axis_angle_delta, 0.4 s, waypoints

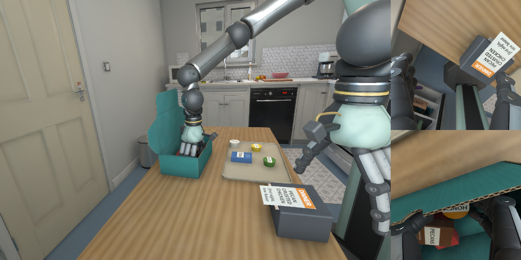R 569 -266 24, 0 -1 -100, 78 62 -1, 55, tips 0 -38 145, 23 21 147, 0 35 147, -23 29 147. L 456 163 158, 0 0 -100, 0 -100 0, 126, tips 0 76 145, 23 -74 147, 0 -74 147, -23 -74 147. Base. Camera 762 340 359, -30 -90 -32, -94 33 -4

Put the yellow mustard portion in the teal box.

right position: 0.0 0.0 0.2; rotation: -0.09 -0.52 0.85 0.6; gripper: 5.3; thumb: 0.0 0.2 0.0; index: 0.0 1.3 0.0; middle: 0.0 -0.1 0.0; ring: 0.0 0.5 0.0
left position: 0.1 0.0 0.0; rotation: -0.33 -0.93 -0.15 0.1
base: 0.0 0.0 0.0
